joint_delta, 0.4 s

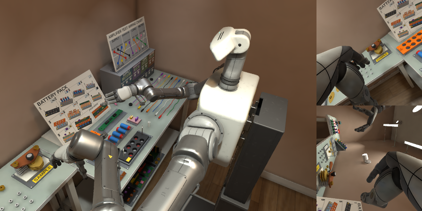R joints 29 35 -43 120 38 -21 -37, 624 10 268, 77 46 -43, -20 83 52, 16, tips 15 28 135, 17 73 136, 7 47 80, -11 44 71. L joints -15 97 6 144 53 -58 64, 464 401 292, 0 0 -100, -100 0 0, 104, tips 9 10 133, 25 -112 135, 7 -113 135, -11 -113 131. Torso joints 798. Base. Camera -19 739 1013, 33 -71 -62, -89 -46 5

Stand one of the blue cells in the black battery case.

R455528545523573254497501t500500500i500500500m499500500r500500499 L500500501500501500499500 B500500500
